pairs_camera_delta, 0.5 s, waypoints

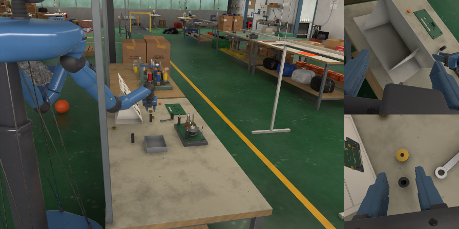R -150 -38 2030, 1 57 82, 100 5 -5, 41. L -509 -277 1900, 54 28 79, 83 -2 -56, 94. Base. Camera 1621, 3 -93 -37

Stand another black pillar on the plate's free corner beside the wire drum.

R: position x=-2 y=+39 z=+15 rotation rx=+0.0 ry=-0.5 rz=-0.2 grip=-6 | L: position x=+0 y=+0 z=+0 | base forward=+0 left=+0 turn_left=+0.0
